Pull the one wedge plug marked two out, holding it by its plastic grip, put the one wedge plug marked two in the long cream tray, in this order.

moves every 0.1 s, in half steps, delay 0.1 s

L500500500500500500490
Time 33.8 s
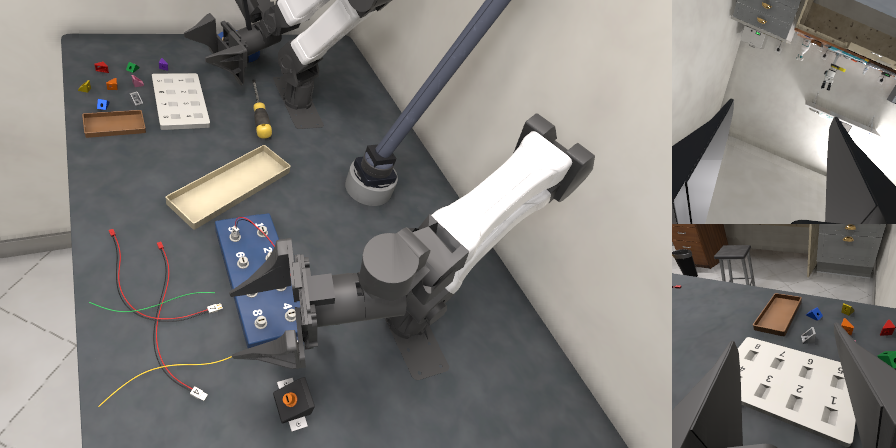C549 R451639473426518435432484572075 L491635318403519486518519403075

L497500512497506493500
L495498530496514483482
L491496555491524469500
L492496580485532460491
L496500600482540453500
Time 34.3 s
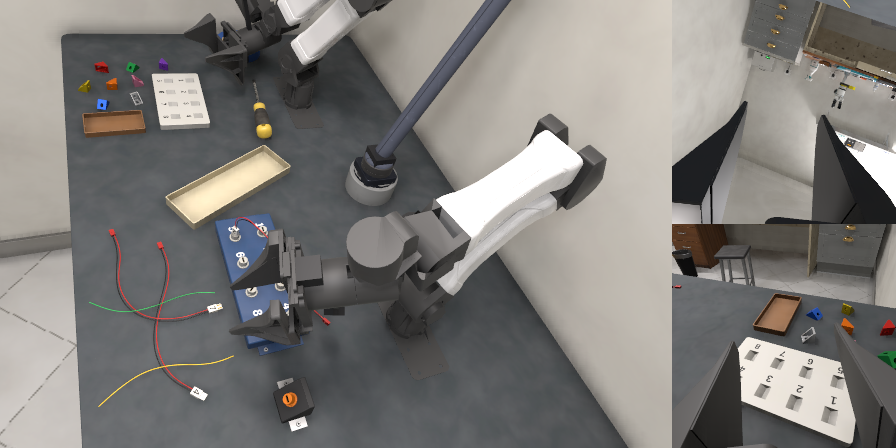C549 R451639473426518435432484572075 L489634328406535497507511401046

L497504610481546448500
L497508610481546447500
L496510608479546446500
L497514604478546446500
L500518600478546446500
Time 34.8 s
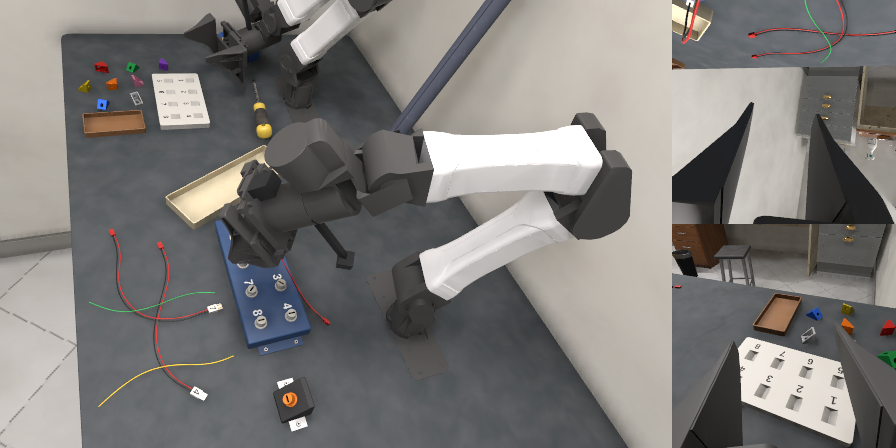C549 R451639473426518435432484572075 L488637354433572519472500404046

L505526594479546448500
L510534584478544452500
L510540564482534461500
L507542543487522475500
L505532524495512487500
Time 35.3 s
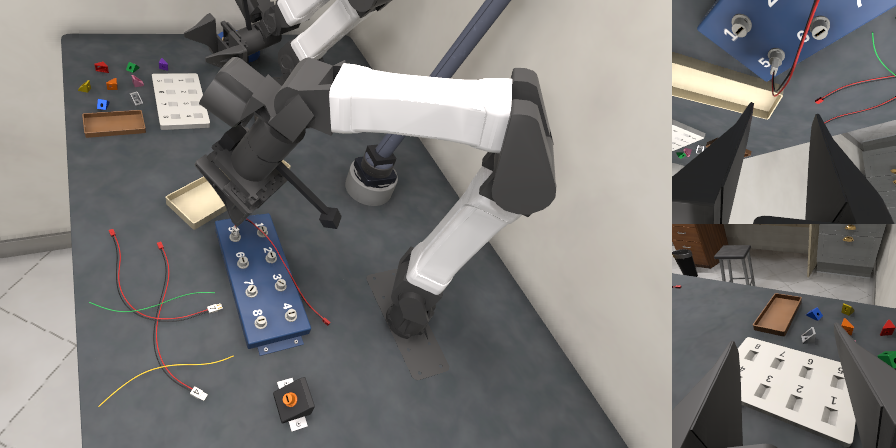C549 R451639473426518435432484572075 L489646373470593522444501417046

L502518511
hold
hold
L500502502498500500495
L495514503498504500500
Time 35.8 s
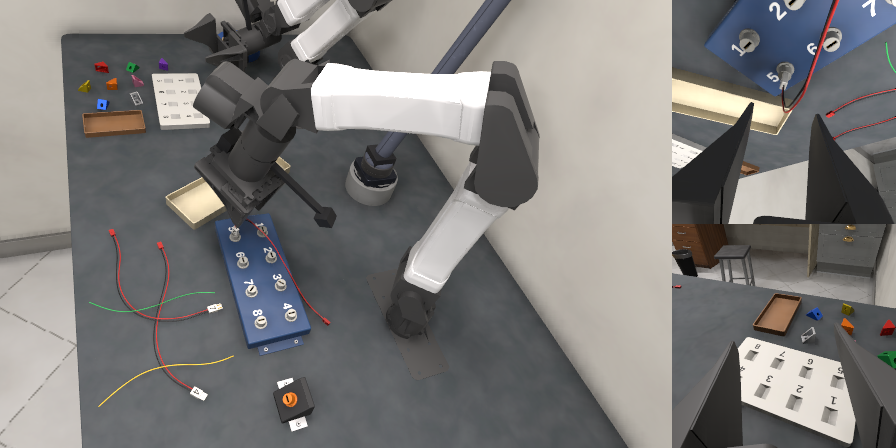C549 R451639473426518435432484572075 L489648373471593521444502417041

L491528504500506500491
L486542507500510500500
L485548511498510500492
L483548511498508500500
L485546511500504500496
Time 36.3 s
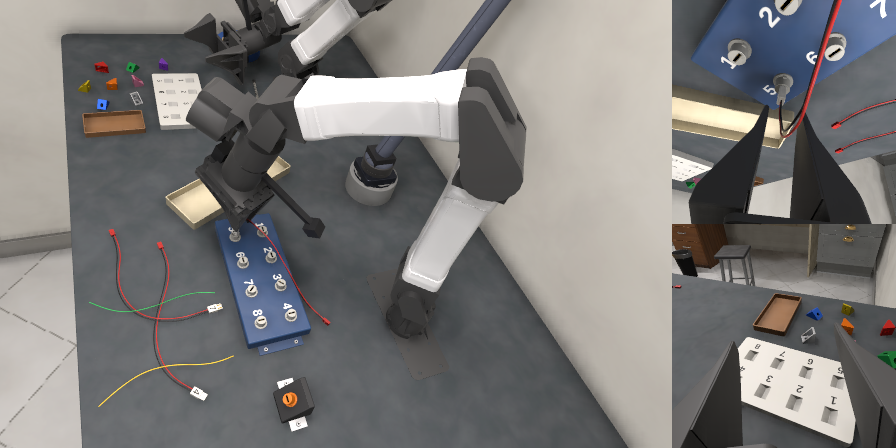C549 R451639473426518435432484572075 L486657375473594522439501421024

L488536508
L492524506
L495514503
hold
hold
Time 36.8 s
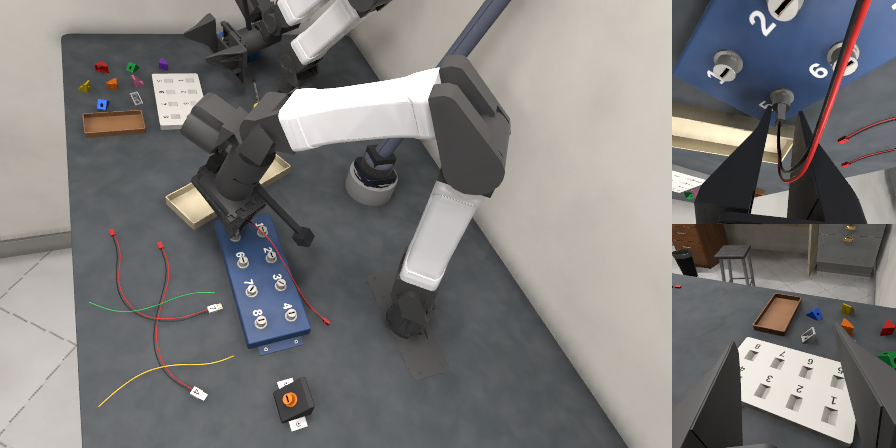C549 R451639473426518435432484572075 L485662376473594522439501421020

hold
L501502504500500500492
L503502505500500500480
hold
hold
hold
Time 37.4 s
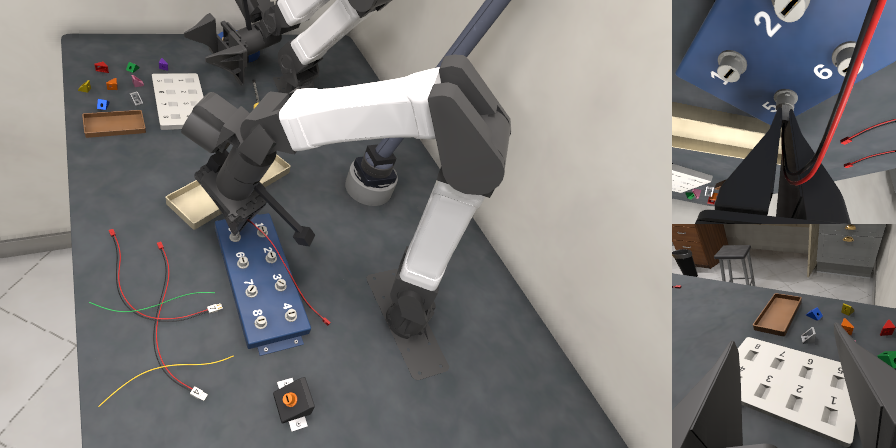C549 R451639473426518435432484572075 L485662376473594522438501421005

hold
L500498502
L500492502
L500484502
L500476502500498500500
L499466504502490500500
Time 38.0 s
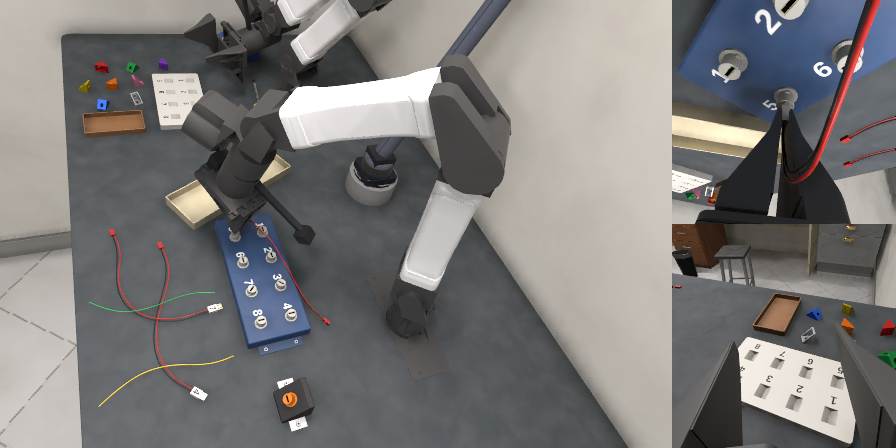C549 R451639473426518435432484572075 L485660376473594522439501421005

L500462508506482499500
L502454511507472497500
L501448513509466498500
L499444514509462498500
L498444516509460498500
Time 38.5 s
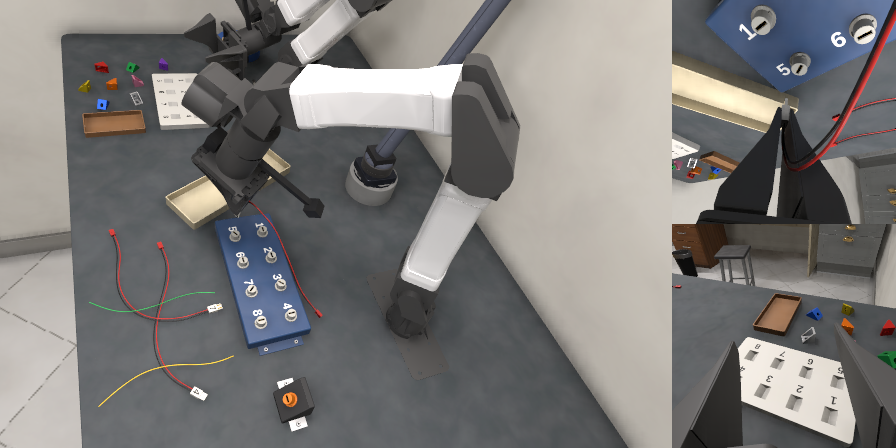C549 R451639473426518435432484572075 L484649379469593521457506410005

L498442520509460498500
L498444520509460498500
L497446524509460498500
L496448526509460498500
L497452532511460498500
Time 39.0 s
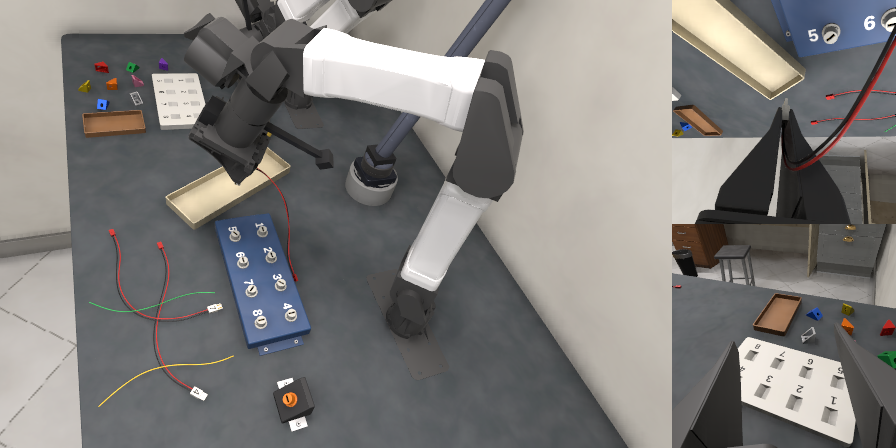C549 R451639473426518435432484572075 L483636384463591518489515402005

L496454534511460498500
L498456536509460498500
L497458538509460498500
L498464543509460498500
L498468547509460498500
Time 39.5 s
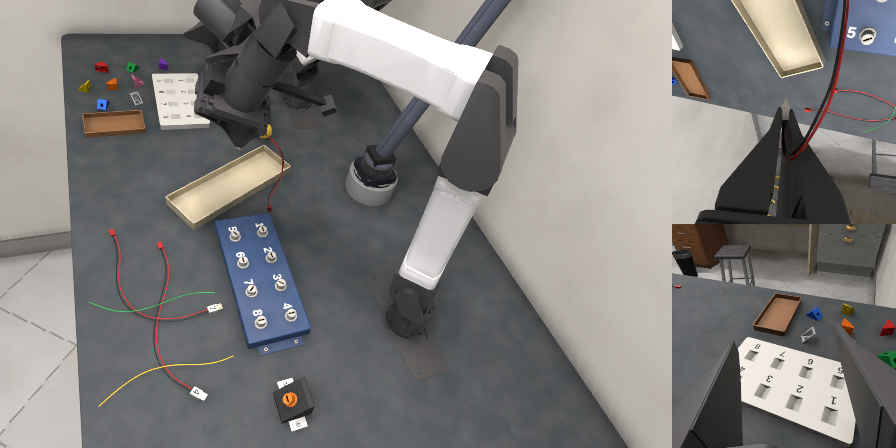C549 R451639473426518435432484572075 L482626392459590513520523405005

L497472551509460498500
L494476552509460498500
L494480554509462498500
L494482554509462498500
L494484554509460498500
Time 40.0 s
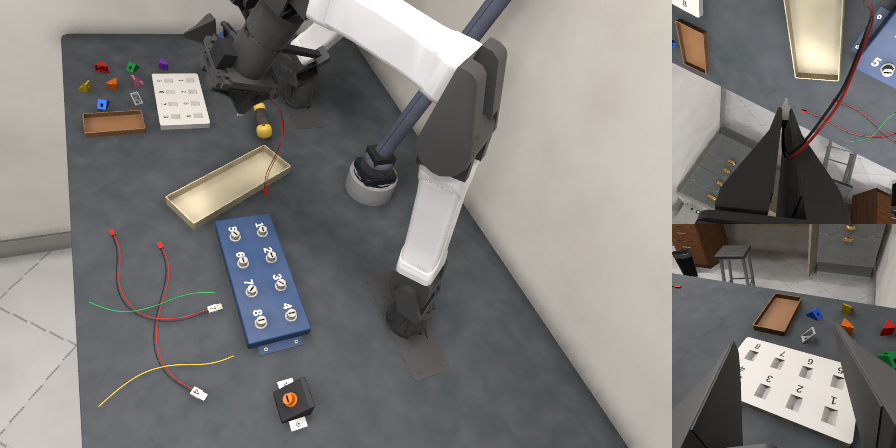C549 R451639473426518435432484572075 L481620404457590508549530418005

L494486554509460498500
L493490550508464500500
L495492542506470499500
L497494532506476499500
L499496524504482499500
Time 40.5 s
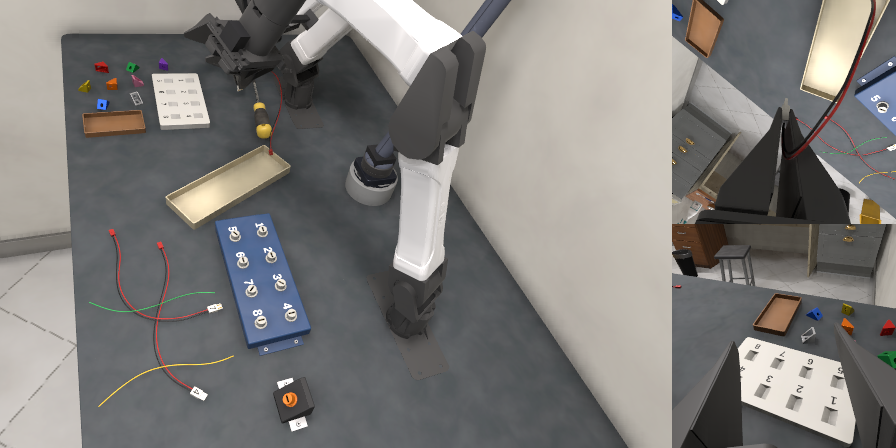C549 R451639473426518435432484572075 L479618415457590502569535436005

hold
L499500506
hold
hold
hold
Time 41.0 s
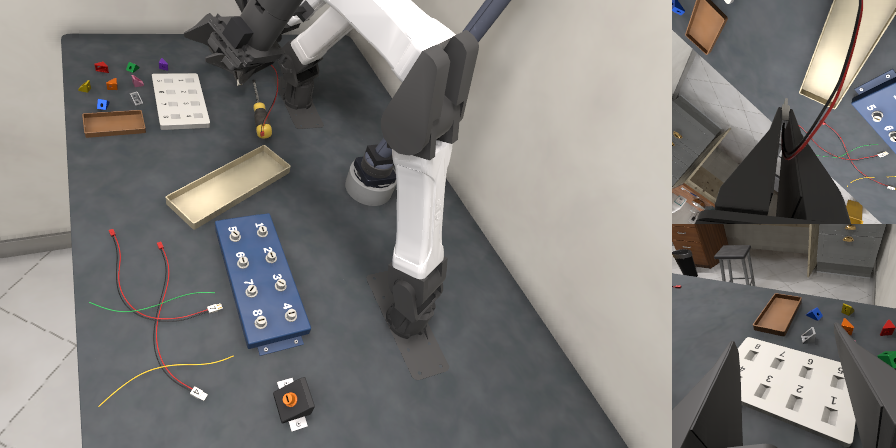C549 R451639473426518435432484572075 L479617416457590502571535439005

hold
hold
hold
hold
hold
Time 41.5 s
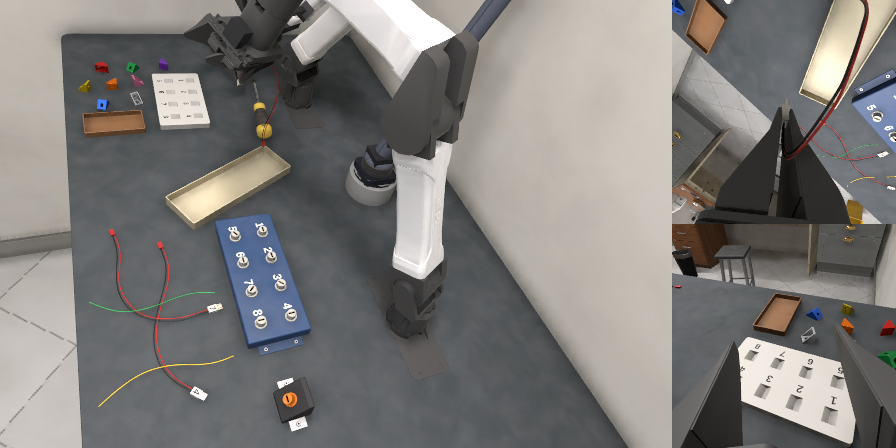C549 R451639473426518435432484572075 L479617416457590502571535439005

hold
hold
hold
hold
hold
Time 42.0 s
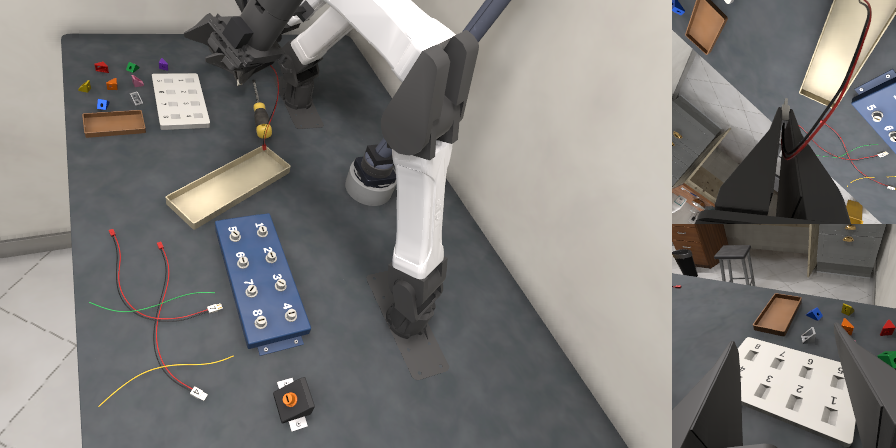C549 R451639473426518435432484572075 L479617416457590502571535439005

hold
hold
hold
hold
hold
L498522498498498500500
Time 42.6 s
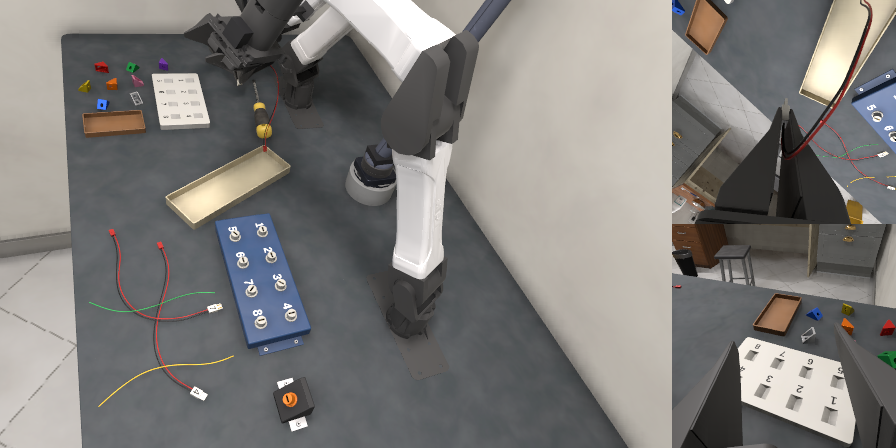C549 R451639473426518435432484572075 L479618416457590501571535439005

L495544495496498499500
L483562484496500499500
L468570470494500499500
L451576446494500499500
L444576432492498498500
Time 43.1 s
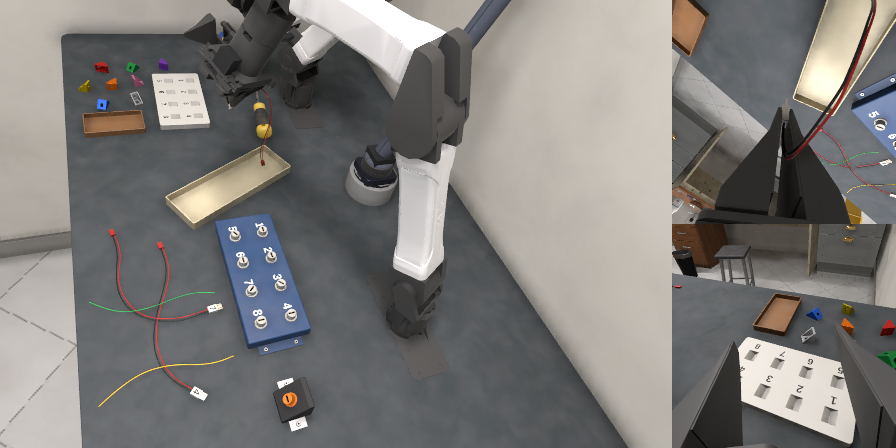C549 R451639473426518435432484572075 L474631411458591498572532438005

L447586428492500498500
L453594434492500498500
L459602446492500498500
L465604457492500498500
L474598469
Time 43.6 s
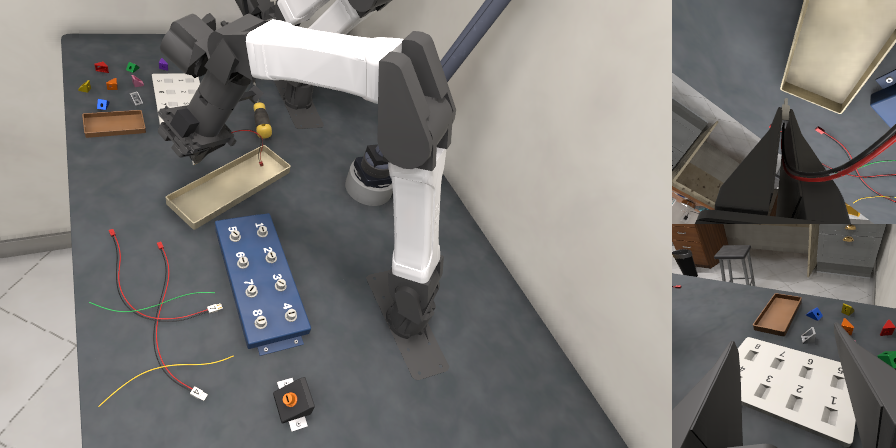C549 R451639473426518435432484572075 L463653396459591491573527437005

L486584482
L494562490
L499544496
L500524498500500500500
hold
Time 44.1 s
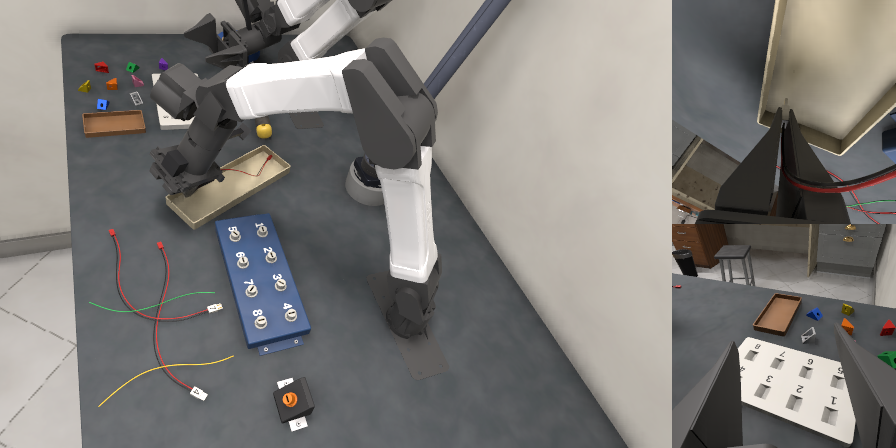C549 R451639473426518435432484572075 L461667394459591490573526437005

hold
hold
L500502502500500500512
hold
hold
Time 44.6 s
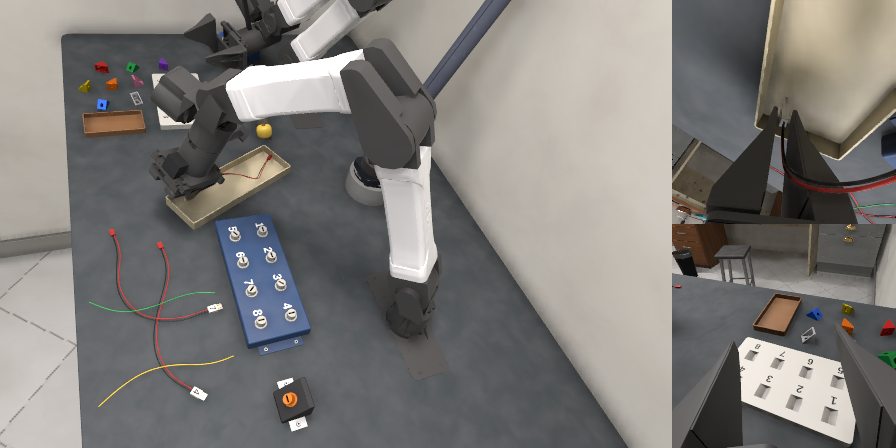C549 R451639473426518435432484572075 L461667394459591490573526437017

hold
L502496500
L508482502
L514462503500500500505
L521440507
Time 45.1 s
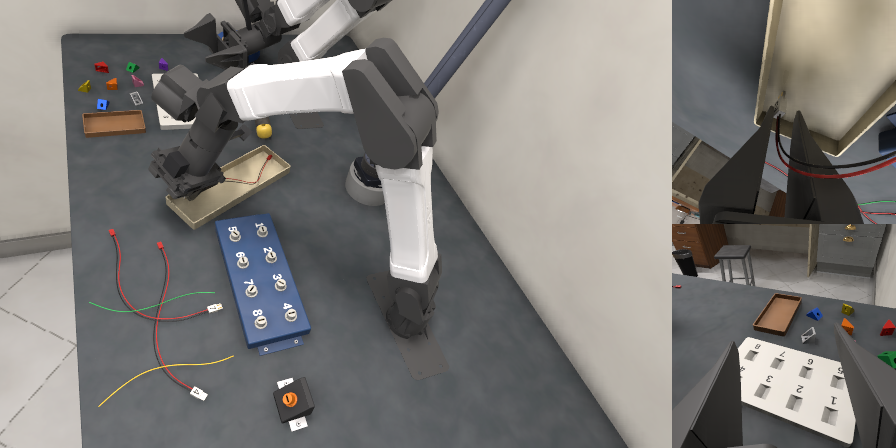C549 R451639473426518435432484572075 L462664394459591490573526437021

L525422508500500500536
L525410506
L522412503500500500532
L518424500
L515444499
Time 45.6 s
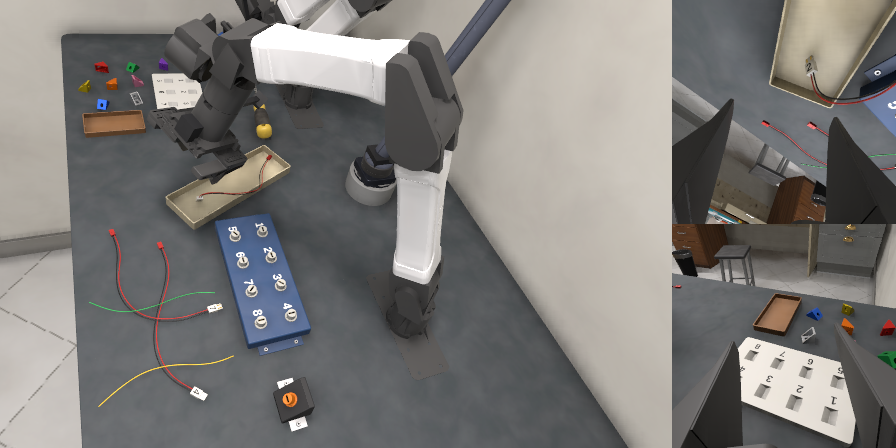C549 R451639473426518435432484572075 L468644396459591491573526437075

L511468498
L504486499
hold
hold
hold
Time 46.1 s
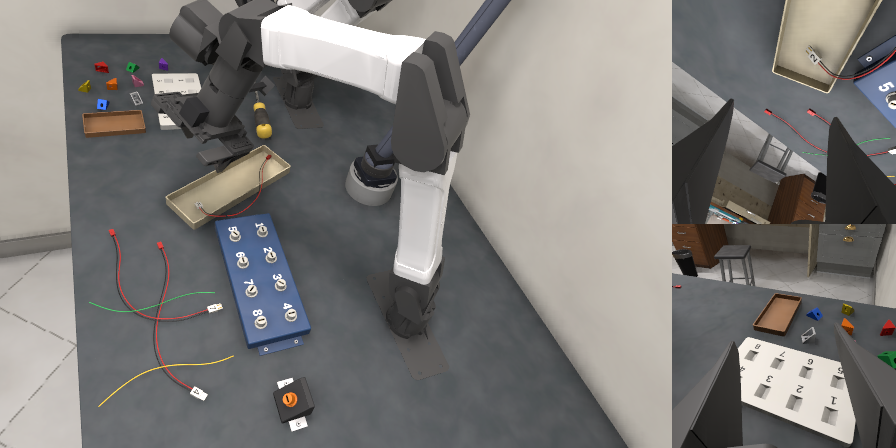C549 R451639473426518435432484572075 L468641396459591491573526437075

hold
hold
hold
hold
hold
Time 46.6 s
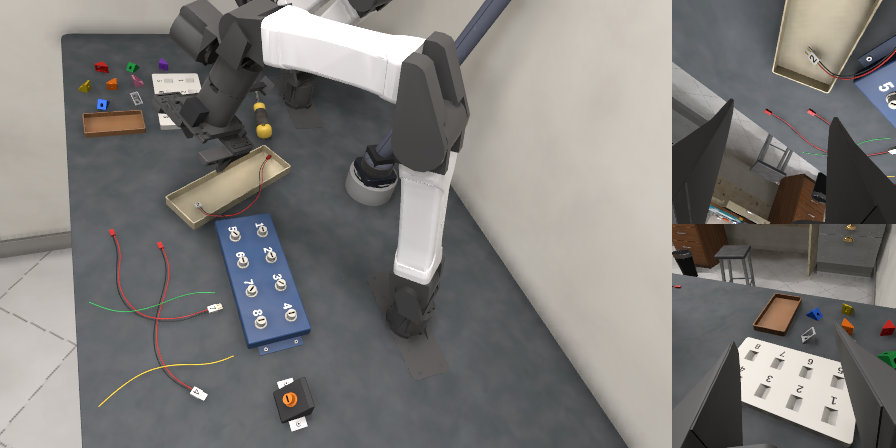C549 R451639473426518435432484572075 L468641396459591491573526437075

hold
hold
hold
hold
hold
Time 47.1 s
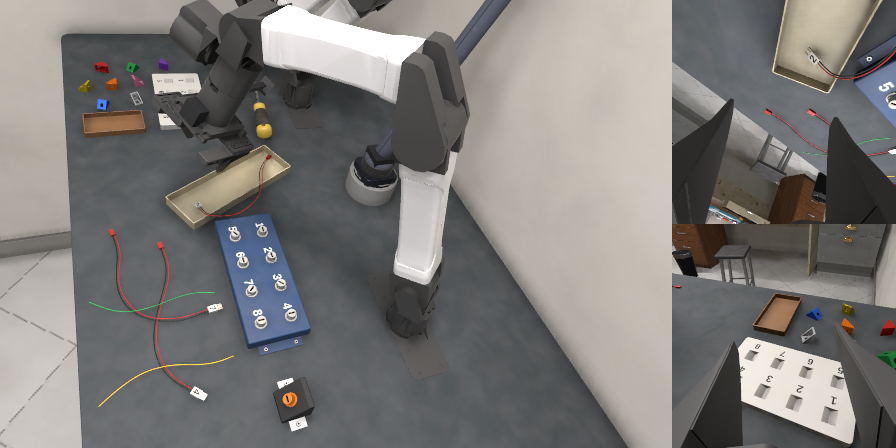C549 R451639473426518435432484572075 L468641396459591491573526437075

hold
hold
hold
hold
hold
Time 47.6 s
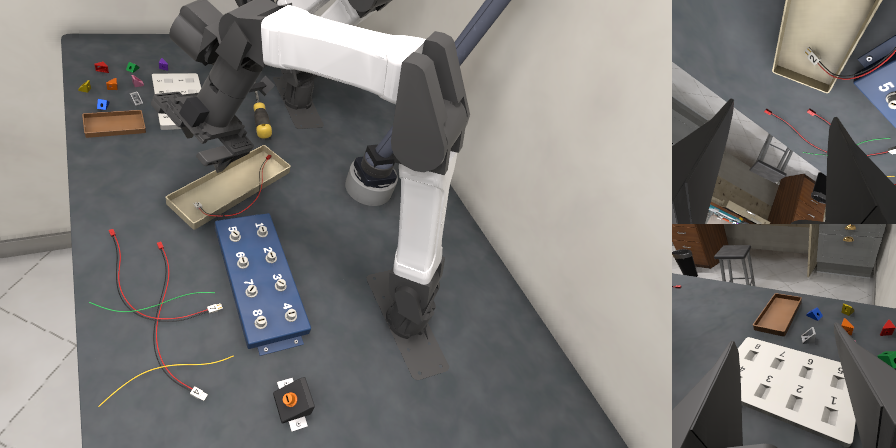C549 R451639473426518435432484572075 L468641396459591491573526437075

done
